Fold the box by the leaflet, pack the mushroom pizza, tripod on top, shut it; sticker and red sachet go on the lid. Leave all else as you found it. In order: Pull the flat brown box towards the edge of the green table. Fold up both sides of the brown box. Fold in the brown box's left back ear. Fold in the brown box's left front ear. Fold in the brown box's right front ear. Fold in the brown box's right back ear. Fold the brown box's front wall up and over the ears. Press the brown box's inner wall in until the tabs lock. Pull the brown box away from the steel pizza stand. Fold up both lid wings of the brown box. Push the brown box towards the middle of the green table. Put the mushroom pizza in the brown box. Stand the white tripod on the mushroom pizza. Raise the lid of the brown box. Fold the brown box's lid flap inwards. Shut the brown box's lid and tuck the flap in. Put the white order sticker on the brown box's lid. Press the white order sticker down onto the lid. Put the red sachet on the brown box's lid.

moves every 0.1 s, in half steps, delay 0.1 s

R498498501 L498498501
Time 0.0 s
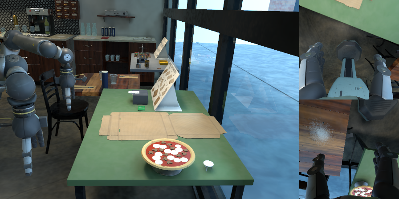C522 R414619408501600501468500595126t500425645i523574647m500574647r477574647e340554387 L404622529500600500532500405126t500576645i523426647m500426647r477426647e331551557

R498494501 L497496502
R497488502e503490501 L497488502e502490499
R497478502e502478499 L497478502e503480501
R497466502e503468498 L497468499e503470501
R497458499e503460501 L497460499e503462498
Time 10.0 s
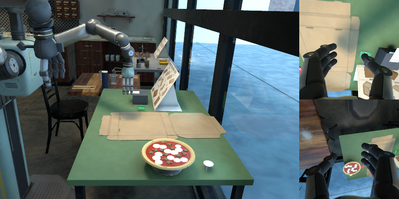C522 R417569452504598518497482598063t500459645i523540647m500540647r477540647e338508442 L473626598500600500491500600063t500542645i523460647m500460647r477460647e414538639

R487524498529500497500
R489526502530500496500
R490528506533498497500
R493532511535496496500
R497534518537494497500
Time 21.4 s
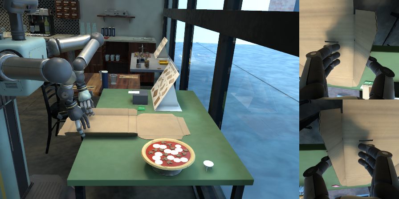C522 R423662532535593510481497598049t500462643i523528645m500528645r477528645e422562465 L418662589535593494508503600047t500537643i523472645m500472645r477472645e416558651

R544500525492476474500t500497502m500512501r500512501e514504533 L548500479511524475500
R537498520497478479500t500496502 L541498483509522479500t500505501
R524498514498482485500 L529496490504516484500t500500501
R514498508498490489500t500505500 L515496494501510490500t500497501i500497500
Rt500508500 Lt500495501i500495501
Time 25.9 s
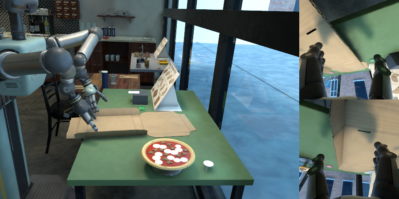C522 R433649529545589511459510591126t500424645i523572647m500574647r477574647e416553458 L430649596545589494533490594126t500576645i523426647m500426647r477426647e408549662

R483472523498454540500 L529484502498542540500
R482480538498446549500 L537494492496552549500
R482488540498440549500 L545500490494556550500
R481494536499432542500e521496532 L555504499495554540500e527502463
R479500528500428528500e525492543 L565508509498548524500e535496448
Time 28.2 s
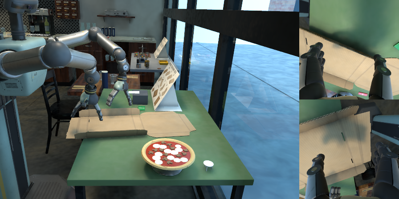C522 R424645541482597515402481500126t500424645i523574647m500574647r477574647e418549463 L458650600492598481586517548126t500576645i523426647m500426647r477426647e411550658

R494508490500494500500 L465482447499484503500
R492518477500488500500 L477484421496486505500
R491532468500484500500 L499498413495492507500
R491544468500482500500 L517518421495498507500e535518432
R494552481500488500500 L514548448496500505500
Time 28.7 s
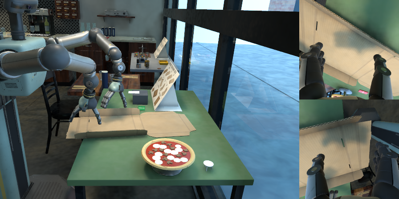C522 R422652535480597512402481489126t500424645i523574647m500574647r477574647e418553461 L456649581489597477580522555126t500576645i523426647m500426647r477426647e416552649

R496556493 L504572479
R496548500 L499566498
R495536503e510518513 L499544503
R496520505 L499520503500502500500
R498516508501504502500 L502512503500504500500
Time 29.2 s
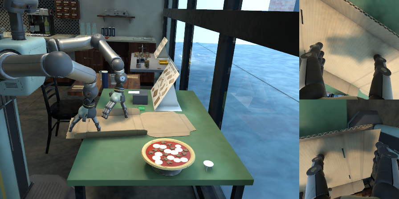C522 R422663534482598512402484488126t500423644i523574647m500574647r477574647e420558462 L456662578489597477581522555126t500576644i523426647m500426647r477426647e419560645

R498512517500508504500t500502501 L512512505499510503500
R499510526500512507500 L522510506498514504500
R499510531500512507500t500504502 L524510505496516505500
R497508527500512507500 L519508505496516505500t500499501
R495508519t500506503 L509500504496512505500
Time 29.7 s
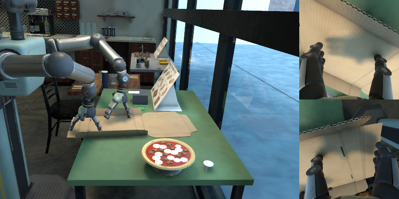C522 R422663540486598514401485500126t500420643i523574647m500574647r477574647e421559465 L461663579488597479586521547126t500577644i523426647m500426647r477426647e420560640

R496506509502502508500t500508504 L503490501
Rt500509504 L498460501t500497501
R494508501501498509500t500509504 L498432504
R492508502t500509504 L497430518500500500500t500499500
Rt500510504 L500444539502500496500t500501500
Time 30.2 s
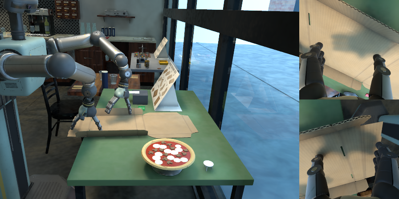C522 R422663541486598514401486501126t500421644i523574647m500574647r477574647e422560465 L462651580486597478587523544126t500574645i523426647m500426647r477426647e418553642

L504470571502500496500e479472540
Rt500512504 L506498598502500496500e477486552
L508512590e484502541
Rt500513505 L510514566498500504500e493508520
L506510534e500508504
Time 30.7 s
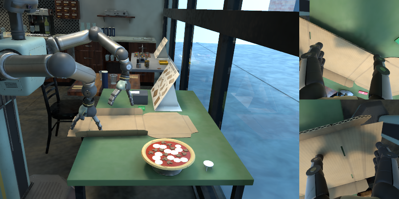C522 R422663541486598514401486502126t500421643i523574647m500574647r477574647e422560465 L463650601487597478587521545126t500576645i523426647m500426647r477426647e413550654

Rt500513505
Rt500514505 L500498500
hold
R491508501t500514505 L498500501
Rt500515505 L504512502497496506500
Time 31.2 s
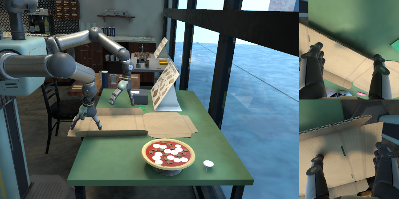C522 R422663541486598514401486501126t500422644i523574647m500574647r477574647e422559465 L464650602487597478587522544126t500576645i523426647m500426647r477426647e413550654

L510524506493490511500
Rt500515505 L525528499494490510500
L540524489497494506500
L544518472
Rt500514505 L542510457501500497500
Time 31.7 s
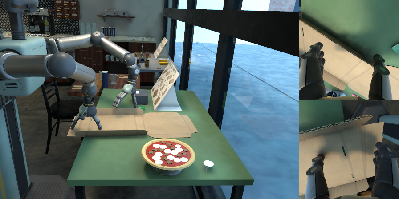C522 R423663541486598514401486501126t500424645i523574647m500574647r477574647e422559465 L472657600481595474582530549126t500576645i523426647m500426647r477426647e419558644

L530506439503500494500
L510506430507498489500
L482506429508498486500
L457504437508498486500t500500499
Rt500514506 L439500459506498490500
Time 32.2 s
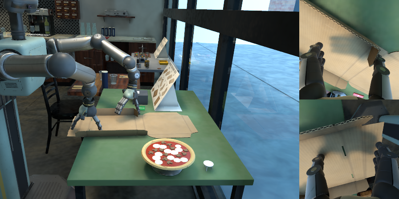C522 R423663541486598515401486501126t500424645i523574647m500574647r477574647e422559465 L473659583491597480584519552126t500576645i523426647m500426647r477426647e421559637

L428498484501500495500
L430496510499502498500
L441496534500504500500t500499500e481486550
Rt500514505 L458498543500508500500
Rt500514504 L473500541500512500500t500499501
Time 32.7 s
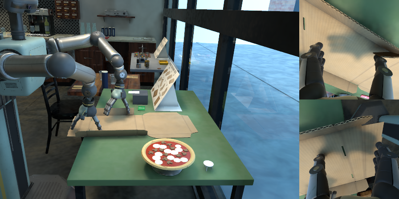C522 R422663541486598515401486501126t500424646i523574647m500574647r477574647e421559465 L456658586493598481586516549126t500575644i523426647m500426647r477426647e416556650

L486500531500510500500
L494500517500506500500
Rt500514504 L499494498
L500488484
Rt500514504 L499470475501494502500
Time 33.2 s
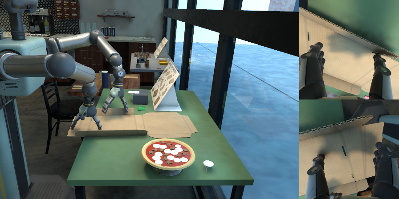C522 R423663541486598514401486501126t500425645i523574647m500574647r477574647e421559465 L455657589492598481588516544126t500575645i523426647m500426647r477426647e415555652

L495452471501490502500
L469454486500488500500
L437468506498490501500
L410482524e467486556
L393494531501498502500
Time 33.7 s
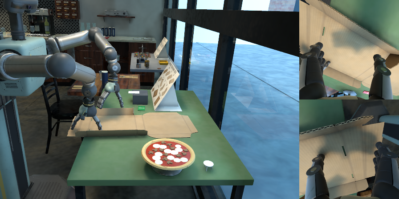C522 R423663541486598514401486501126t500425645i523574647m500574647r477574647e421559465 L443648587493598480584516552126t500575645i523426647m500426647r477426647e410550659

L389504532
L387510528
Rt500513505 L387522521
L391534512e485520530
L389540504e495522515
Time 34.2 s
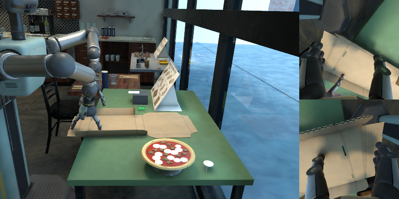C522 R422663541486598514401486501126t500424645i523574647m500574647r477574647e421559465 L412653593493598480584516552126t500575645i523426647m500426647r477426647e402553673

L398536494499502503500e505526504
L429524488498502504500e509522495
L464508486
L482502485
L485502486498500501500
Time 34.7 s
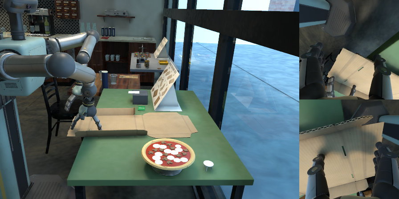C522 R422663541486598514401486501126t500425645i523574647m500574647r477574647e421559465 L395658591492598480584518551126t500575645i523426647m500426647r477426647e404557671

L485502486
L485502486499500503500
Rt500512504 L481502483t500501500e513520490
L479502480498502501500e508578507
L485502481498502501500e503622512
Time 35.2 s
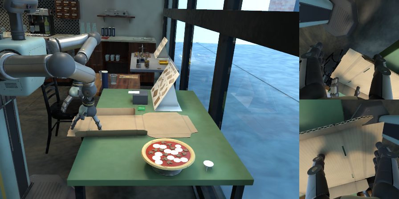C522 R422663541486598515401486501126t500425645i523574647m500574647r477574647e422559465 L391659586490597479584520551126t500577645i523426647m500426647r477426647e407565670

L493500465
L503498441500498500500t500498501e544512436
L523494431e543488431
L546496444t500498500e527488450
L562496471e512494481
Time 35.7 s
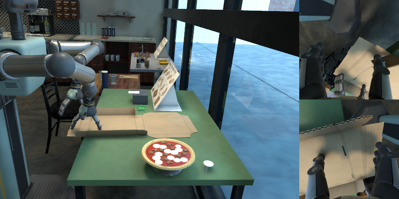C522 R422663541486598515401486501126t500425645i523574647m500574647r477574647e422559465 L395659573490597479583520551126t500575645i523426647m500426647r477426647e415573658

Rt500511504 L571494499e497494506
L565496525499502498500
L548498544501504497500
L526498550502506496500t500502499
Rt500511503 L507502544503510494500
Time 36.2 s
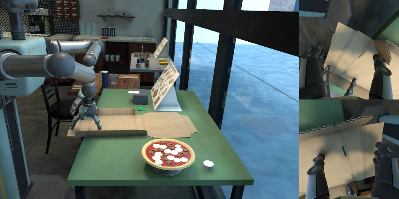C522 R422663541486598515401486501126t500425645i523574647m500574647r477574647e422559465 L410658580490597479585519549126t500574645i523426647m500426647r477426647e411571664

L498502533503510494500t500503499
L497502518502506496500
L497496499
Rt500511504 L500488484
L506472474500496500500
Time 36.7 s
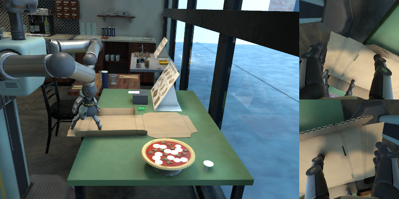C522 R422663541486598514401486501126t500425645i523574647m500574647r477574647e422559465 L410657583492598481588516545126t500576645i523426647m500426647r477426647e410570666

L511456471498494501500e510458478
L515456478499510503500e509442479
L517468490499530503500t500500501e505458485
L516484495498538504500e505482488
L512498500497538502500e505494488
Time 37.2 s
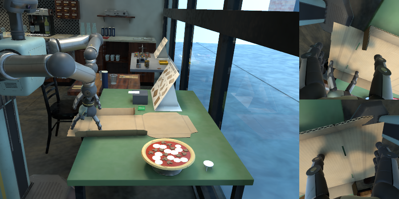C522 R422663541486598515401486501126t500425645i523574647m500574647r477574647e422559465 L414649578487597482594518530126t500577645i523426647m500426647r477426647e412560661

L505502501498524501500t500498500
L500500500500508500500
Rt500510504
L499500498500500500500
L500500500
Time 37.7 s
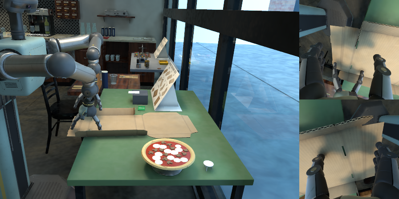C522 R422663541486598515401486501126t500424645i523574647m500574647r477574647e422559465 L415649578485597482596519519126t500575645i523426647m500426647r477426647e412560659

L498502501
L499522503
L500546504500502500500
R492506498 L502562503
R494498497 L502566503
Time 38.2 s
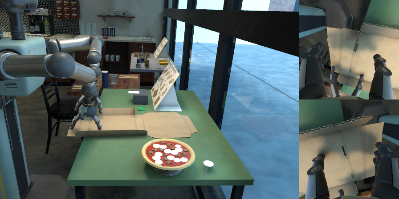C522 R422663541486598515401486501126t500424645i523574647m500574647r477574647e422559465 L416658579484597482596519518126t500575645i523426647m500426647r477426647e413565659

R494466490501496509500 L499548503
R494430481500494507500 L498522501
R492422466500506504500t500497499 L496512500
R490438450498524501500t500492497e457466442
R478478434497538499500 Lt500499501
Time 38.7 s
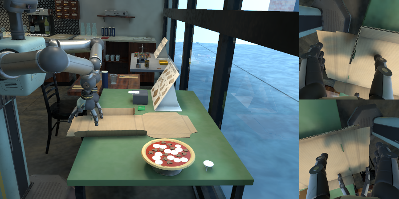C522 R420648533484598515402483506126t500430647i523574647m500574647r477574647e414551456 L415663579487598483597516518126t500577644i523427647m500426647r477426647e414569659

R463516427497546499500
R443544441500532500500t500497499
R427554466501512502500
R423538503500502504500e502522496
R428518535500500504500
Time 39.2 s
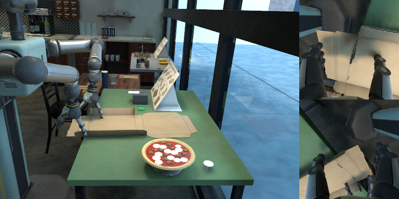C522 R404658522487597518406482529126t500424645i523574647m500574647r477574647e406559442 L416663579487598483597516519126t500576645i523427647m500426647r477426647e414569659

R451506558 L499508503t500498501
R477500573
R514496573501498502500
R541496564
R561496539
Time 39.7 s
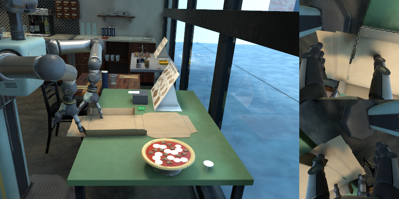C522 R402658539485597518406481529126t500424645i523574647m500574647r477574647e418559458 L416663579488598483597515519126t500576645i523427647m500426647r477426647e414569659

R571496512e504488511
R567496484499498498500 Lt500499500
R553498465500496496500t500500499
R531500457500492496500
R511502459499488494500t500499499
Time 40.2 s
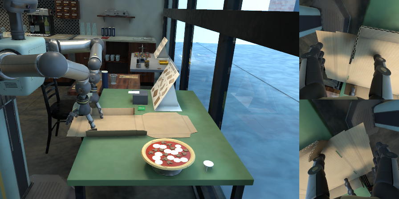C522 R417658534486597518405482525126t500426645i523574647m500574647r477574647e416557455 L416663579488598483597515518126t500576645i523427647m500426647r477426647e414569659

R504502475499490494500t500498499
R501500490
R499490510t500497499
R498480524
R507464528498508501500
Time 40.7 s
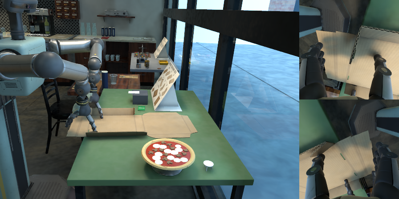C522 R418656533488598517403485521126t500424645i523574647m500574647r477574647e415556455 L416663579488598483597516519126t500576645i523427647m500426647r477426647e414569659

R520450523499514503500
R551460505501512502500t500500501
R583478484500508500500e497486502
R604492472e503490512
R612498470e509498516 Lt500498501
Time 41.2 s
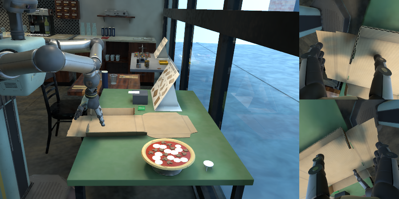C522 R435648533489598517406484529126t500423645i523574647m500574647r477574647e415551457 L416664579488598483597515519126t500576645i523427647m500426647r477426647e414569659

R613506472500500504500t500501500e519502533
R614514474501500506500
R614520481503498510500
R607526489504498514500e542520589
R602530501503500512500e544526613
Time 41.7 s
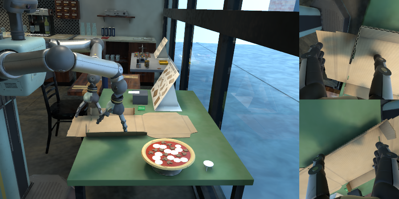C522 R466652527479596520407474527126t500424645i523574647m500574647r477574647e423554472 L416663579488598483597515519126t500576645i523427647m500426647r477426647e414569659

R600526517502500508500e540536629
R584520537501500502500
R560510560500500496500
R527508572497502490500
R491508572495502484500
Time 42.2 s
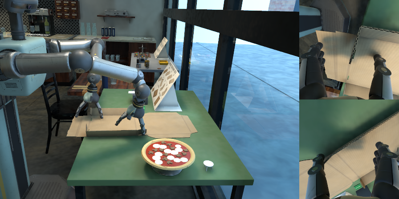C522 R485657539477595520408472527126t500424645i523574647m500574647r477574647e430563501 L416663579488598483597515518126t500575645i523427647m500426647r477426647e414569659

R461508564495502482500
R441504546495502484500t500501500
R429500520498500489500
R426496492
R437496467
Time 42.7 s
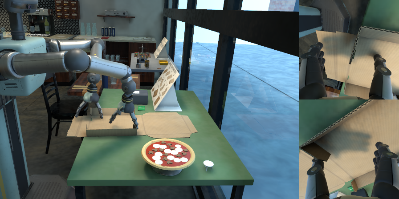C522 R469658548489598517405484529126t500424645i523574647m500574647r477574647e428559486 L416663579488598483597515518126t500576645i523427647m500426647r477426647e414569659

R454498452500496500500
R474500450500490500500
R488500459500488500500
R496500472500490500500 Lt500498501
R498498489
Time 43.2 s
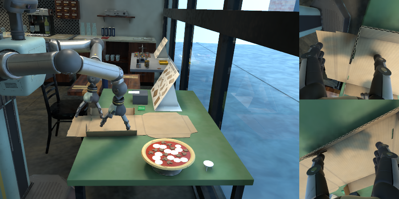C522 R463658537489598517403485521126t500425645i523574647m500574647r477574647e425558474 L416663579488598483597515518126t500576645i523427647m500426647r477426647e414569659

R497492506
R495480524498502501500
R496464530499512503500
R498446524499524503500
R500444512499542505500
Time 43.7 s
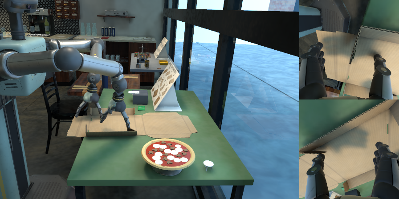C522 R462650542489598517406484530126t500425645i523574647m500574647r477574647e424554476 L416663579488598483597515518126t500576645i523427647m500426647r477426647e414569659

R504452500501562509500e491482484
R508464493501566509500e490484483
R508474493500556507500e495498487
R504486495499534505500
R502494499499514503500
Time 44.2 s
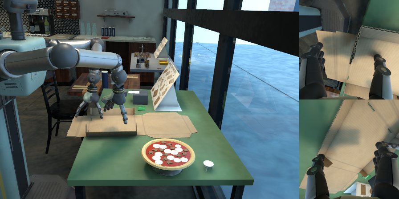C522 R464641541491597522433478571126t500425645i523574647m500574647r477574647e422552471 L416663579488598483597516518126t500576645i523427647m500426647r477426647e414569659

hold
R500500500
hold
R500502496495506496500t500504500i500496500m500497500r500497500 L495506499500502504500t500496501i500503500m500503500r500503500
R503506489488520491500t500507500i500493500m500493500r500493500 L488500495501502502500t500493500i500506500m500507500r500507500
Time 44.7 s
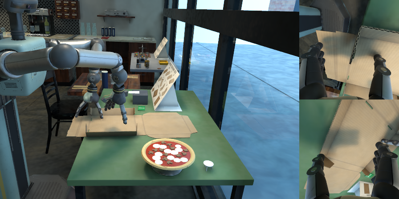C522 R464642540493598520435480573126t500426645i523573647m500573647r477573647e422552471 L416664579488598483597515518126t500576645i523427647m500427647r477427647e414569658

R508510477480536486500t500510500i500491500m500490500r500490500 L481492488502504496500t500489501i500509500m500509500r500510500
R513514467472550479500t500510500i500490500m500490500r500490500 L478482482506506490500t500487500i500510499m500510499r500510499
R516520463467556475500t500509500i500490500m500490500r500490500e509480543 L477476481507506484500t500490499i500510499m500510499r500510499
R516524468467556475500t500507499i500490499m500490499r500490499e513474566 L477476481506504483500t500492500i500510500m500510500r500510500
R516530475472548479500t500506499i500490499m500489499r500489499e516490572 L476482482505504481500t500494500i500510500m500511500r500510500
